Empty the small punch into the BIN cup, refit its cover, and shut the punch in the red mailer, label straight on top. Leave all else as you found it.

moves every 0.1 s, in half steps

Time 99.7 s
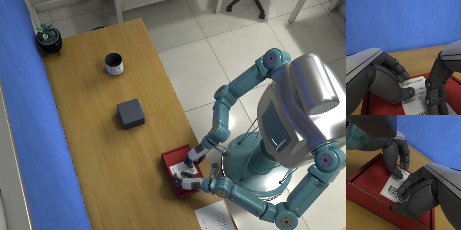C565 R547876369501598482405495468020t515529624i521564625m504565626e587860450 L529876355459572556590522538023t516471624i521435625m504433626e636853306

hold
hold
R500500500502498504500t500497500i500503501m500503500 Lt495506501m500501500
R503502500503498508500
R507504501503500514500t500495500i500505500m500505500 Lm501501500
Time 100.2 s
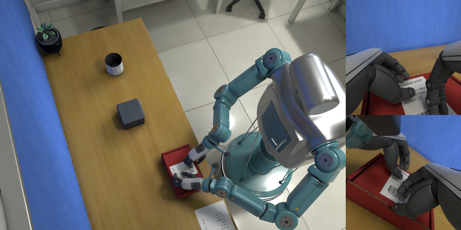C565 R547876369498598483406493467025t515527625i521566626m504567626e587861451 L529876355459572556590522538023t516472624i521435625m503433626e636853306

R510504501502500518500t500498500i500502500m500501500 Lm501502499
R511504503502500521500t501494500i500506500m500505500
R511504503505500521500t501498500i500502500m500501500 Lt494506501
R510506501505500521500t500495500i500504500m500505500
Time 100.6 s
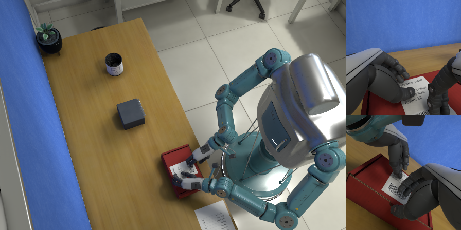C565 R549876369484597485408479467034t515522625i521572626m504571626e589863453 L529876355459572556590522538022t516471624i521435625m504435625e636853306

R510508501503500520500t500497500
R506512500502500513500 Lt494507501
R503516500
R500514500
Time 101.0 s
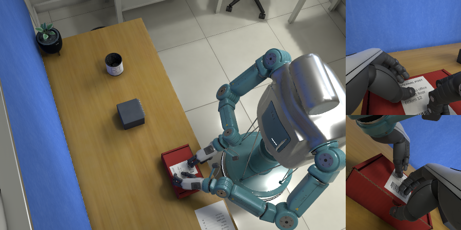C565 R550879370474596486410471466040t515520624i521574626m504575626e591864454 L529876355459572556590522538022t516471625i521435625m504435625e636853306

R500512500
Lt493507500
hold
Rm500499500
hold
R497504500 L500512500
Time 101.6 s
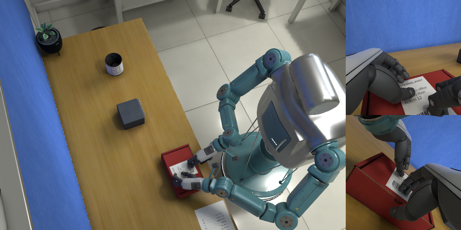C565 R550879370474595486411470466040t515519624i521574626m504575625e591865454 L529876355459572556590522538022t515472624i521435625m504435625e636853306

R497496500 L500504500
R499484501t500498500i500503500m499501500 L503492500t493510500i500497500m500497500
R499466501t500497500m499503500 L506472497t494510500
R497452506499498501500t500498500m500502500e482484499 L508454491t497509500i500497500m500497500
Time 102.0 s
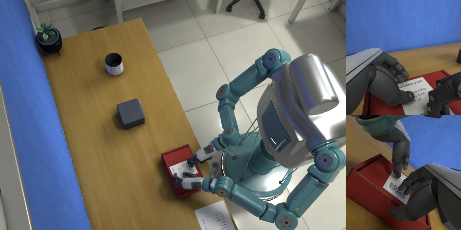C565 R550876370474596486410471466043t515518624i521576626m504576625e590864453 L529873355459572556590522538032t510479624i521433625m504432625e636853305

R491450524496496507500t500496500i500504500m500504500 L521450475t504501500i500496500m500496500
R483454547495494514500t500498500i500502500m500502500 L537456458t505498500i500496500m500496500
R475460564493492519500t500494500i500505500m500506500 L553464448t505499500i500495500m500495500
R471464574493490521500t500498500i500501500m500502500 L559468441e561460439
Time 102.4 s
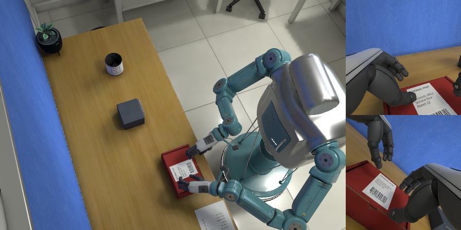C565 R546866379466592481415462464050t515514625i521579626m504580625e586862463 L537864347459572555590522538038t514480624i521428625m504428625e643847296

R471466580492490523500t500493500i500506500m500506500 L562470435t501503500i500496500m500496500
R471466580491490521500t500498500i500502500m500502500e500480610 L562470435t500502500
R469466579491488521500t500493500i500507500m500506500e503472610 L561470436t500505500i500495500m500495500
R471468574493490521500t500498500i500503500m500502500e509470603 L557472441t500502500i500498500m500498500
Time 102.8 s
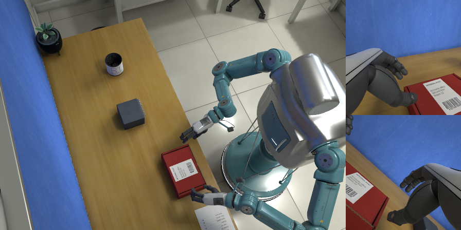C565 R539858395453584472426446460060t515509625i521584626m504585625e586858487 L550857333459572555590522538045t515483625i521423625m504423625e658837285

R477476556496492516500t500493500i500507500m500507500 L544480454t500506500i500494500m500494500
R485484536496496510500t500497500i500503500m500503500 L529486470t500502500i500498500m500498500
R492494517t500493500i500507500m500507500 L514494486t500506500i500494500m500494500
R497500506499500501500
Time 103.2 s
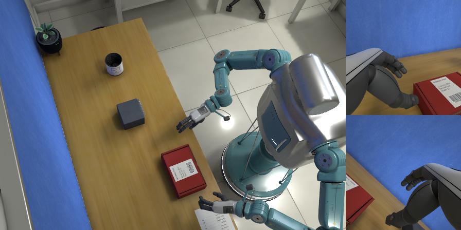C565 R535854404448579468433439459073t515503625i521591626m504591625e588854498 L557854326459572556590522538054t515488625i521418625m504418625e666829280

hold
R500500500
hold
Rt501497500i500503500m501503500 Lt500502500i500498500m500498500
Lt500504500i500497500m500497500
Rm500502500
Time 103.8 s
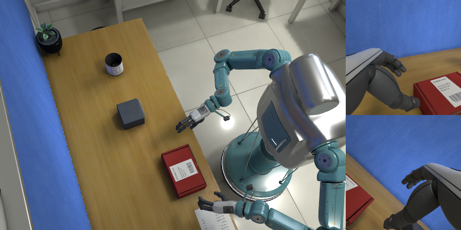C565 R535854404447579468433438459085t515497625i521597626m504596625e588854499 L557854326459572556590522538064t515493625i521414625m504413625e666829280

Rt500499500
Rt500497500i500502500m500503500 Lt501502500i500497500m500497500
Lt501503500i500497500m500497500
Li500497500
Rm500501500 Lt500502500
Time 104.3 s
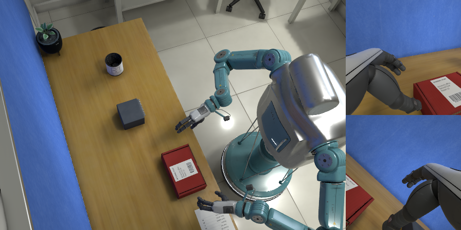C565 R535854404447579468433438459091t515494625i522600626m504599625e588854499 L557854326459572556590522538072t515497625i521409625m504410625e666829280

hold
hold
hold
hold
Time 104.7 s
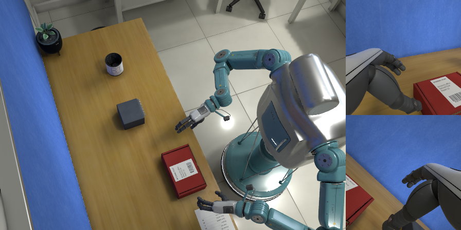C565 R535854404447579468433438459091t515494625i522600626m504600625e588854499 L557854326459572556590522538073t515497625i521409625m504410625e666829280

hold
hold
hold
hold
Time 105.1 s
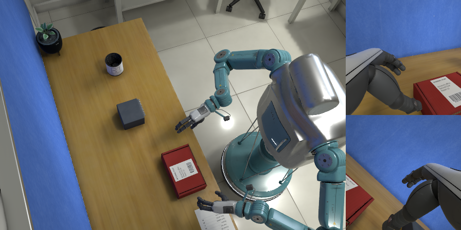C565 R535854404447579468433438459091t515494625i522600626m504600625e588854499 L557854326459572556590522538073t515497625i521409625m504410625e666829280

done
